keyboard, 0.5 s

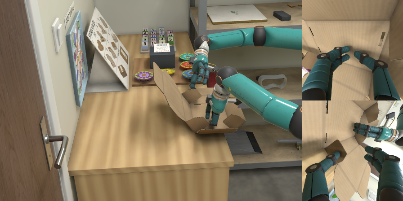R 153 712 1400, -17 40 -90, 39 -81 -44, 61, tips 0 -40 146, 12 37 146, -12 38 147. L 188 779 1252, -14 91 38, -6 38 -92, 9, tips 0 12 144, 12 -15 146, -12 -15 146. Base. Camera 801, -2 48 88, 100 4 0

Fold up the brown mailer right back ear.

R> a11 f27 s47 i4 e2 x2 thumb 0 1 0 L> z30 thumb 0 1 -1
